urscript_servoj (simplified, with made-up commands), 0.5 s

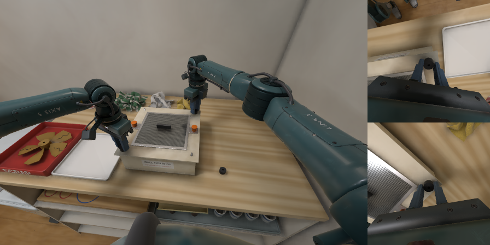R joints 86 11 -86 29 -95 88 161, 650 -196 134, 0 0 -100, 60 -80 1, 26. L joints 89 30 -93 90 -91 86 -162, 494 119 135, 0 0 -100, 67 74 0, 26. Torso joints 416. Base. Camera 112 -19 533, 74 -17 -65, -22 -98 0
right: servoj([1.5075, 0.1910, -1.5084, 0.5042, -1.6502, 1.5378, 2.8165])
right: rq_move(195)
left: servoj([1.5501, 0.5307, -1.6292, 1.5784, -1.5915, 1.4998, -2.8256])
left: rq_move(196)
set_torso([0.416])
set_base([0.000, 0.000, 0.0000])

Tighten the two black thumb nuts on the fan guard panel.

right: servoj([1.5065, 0.1934, -1.5096, 0.5081, -1.6484, 1.5354, 2.6848])
right: rq_move(171)
left: servoj([1.5547, 0.5265, -1.6377, 1.5766, -1.5919, 1.4997, -2.6972])
left: rq_move(171)
